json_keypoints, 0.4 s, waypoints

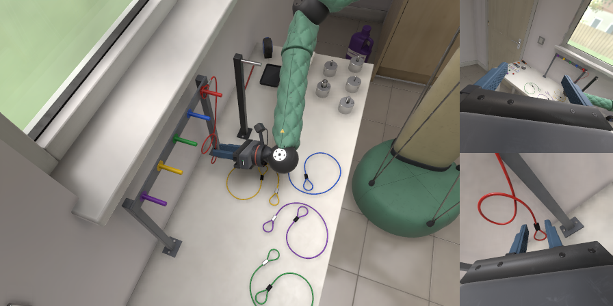R 580 -754 98, 10 -97 -23, -87 3 -49, 34. L 705 26 484, 55 -83 -7, -82 -55 13, 110. Camera 993 -439 935, -43 -29 -86, -43 90 -9
{"right": {"points": [568.1, -638.1, 125.5, 603.3, -755.1, 111.4, 556.7, -753.6, 84.9]}, "left": {"points": [639.4, 125.9, 493.1, 651.7, -10.1, 492.7, 758.7, 61.9, 476.0]}}

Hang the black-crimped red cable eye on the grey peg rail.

{"right": {"points": [569.5, -647.2, 123.2, 605.0, -763.9, 108.0, 558.2, -762.4, 81.8]}, "left": {"points": [639.5, 126.1, 492.8, 651.8, -9.8, 492.6, 758.9, 62.1, 475.9]}}
